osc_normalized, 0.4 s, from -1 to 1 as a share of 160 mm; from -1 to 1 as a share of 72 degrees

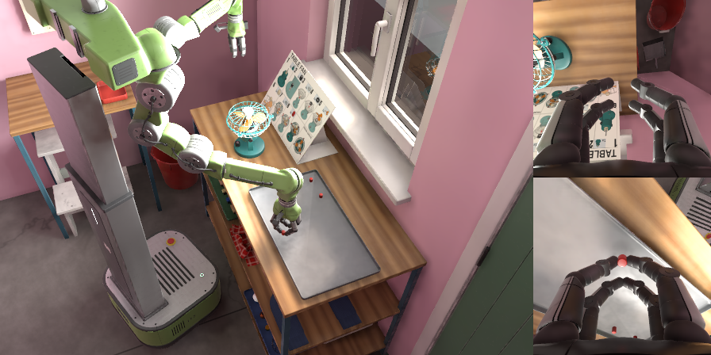R 310 -499 60, 0 0 -100, -33 94 0, 8, tips 18 -11 146, 18 13 146, -18 7 146, -18 -4 146. L 666 192 299, 0 0 -100, 45 89 0, 23, tips 18 19 146, 18 -20 147, -18 -20 146, -18 19 146. Base. Camera -452 -1250 1486, 45 51 -74, 75 -67 0

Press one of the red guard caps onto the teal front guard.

[0.271, 0.477, 0.417, 0.000, -0.005, 0.608, 1.00, 0.000, 0.000, 0.000, 0.000, 0.000, 0.000, 0.000, 0.000, 0.000, 0.000, 0.000, 0.000, -0.001, 0.004, 0.000, 0.000, 0.000, 0.000, 0.64, 0.000, 0.000, 0.000, 0.000, 0.000, 0.000, 0.000, 0.000, 0.000, 0.000, 0.000, 0.000, 0.000, 0.000, 0.000]
